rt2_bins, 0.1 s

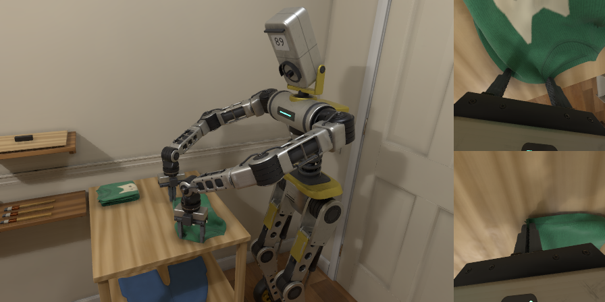R 510 -225 801, 0 0 -100, -100 -2 0, 3. L 504 61 794, 0 0 -100, -80 60 0, 70. Base. Camera 748 950 1488, -36 -86 -36, -93 38 2

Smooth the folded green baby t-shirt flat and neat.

0 128 127 128 128 128 128 255 129 129 128 128 128 137 93 128 128 128
